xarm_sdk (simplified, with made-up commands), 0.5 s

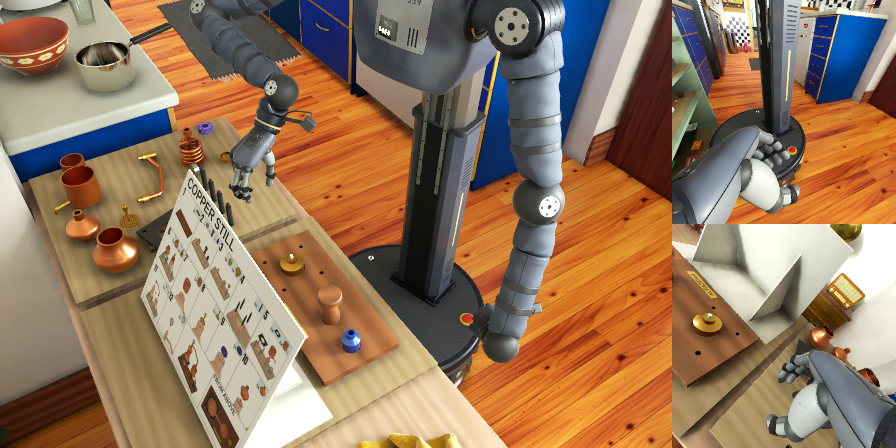R 392 -164 896, 1 1 -100, 100 -3 1, 53, tips 15 13 124, 24 81 126, 6 81 125, -10 42 64, -21 38 59. L 113 366 584, -58 21 -79, 33 94 1, 37, tips 15 -21 124, 21 -72 126, 4 -73 125, -13 -73 121, -28 -75 109. Base. Camera 1017 637 1758, -53 -48 -70, -67 74 0
right.set_servo_cartesian([392.2, -164.0, 896.3, 179.7, -0.6, 88.1])
right.set_gripper_position(469)
right.move_thumb(14.9, 12.8, 124.2)
right.move_index(24.1, 80.6, 125.9)
right.move_middle(6.1, 81.0, 125.4)
right.move_ring(-9.9, 41.6, 64.3)
right.move_little(-21.3, 38.4, 58.5)
left.set_servo_cartesian([112.8, 366.4, 584.1, 179.0, -38.1, 161.3])
left.set_gripper_position(327)
left.move_thumb(15.3, -20.6, 124.5)
left.move_index(21.1, -72.4, 125.5)
left.move_middle(4.0, -72.8, 125.2)
left.move_ring(-12.5, -73.2, 121.3)
left.move_little(-27.8, -75.0, 109.3)
base.move(0.0, 0.0, 0.0)

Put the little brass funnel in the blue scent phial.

right.set_servo_cartesian([347.3, -279.5, 878.6, 179.8, -0.2, 77.6])
right.set_gripper_position(472)
right.move_thumb(15.0, 13.3, 124.4)
right.move_index(24.1, 80.8, 125.9)
right.move_middle(6.0, 80.9, 125.6)
right.move_ring(-9.9, 40.0, 65.9)
right.move_little(-21.2, 38.9, 59.1)
left.set_servo_cartesian([112.7, 366.5, 584.1, 179.0, -38.2, 161.3])
left.set_gripper_position(331)
left.move_thumb(15.4, -20.5, 124.3)
left.move_index(21.0, -72.8, 125.2)
left.move_middle(4.1, -73.0, 125.3)
left.move_little(-27.8, -75.1, 109.3)
